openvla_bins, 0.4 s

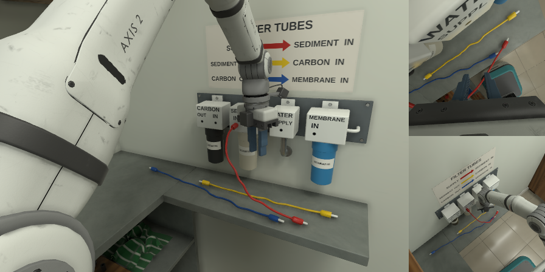R 147 36 698, 10 94 32, 50 23 -84, 29. Camera 483, -6 -93 -35

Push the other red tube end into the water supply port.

157 176 113 123 176 152 66
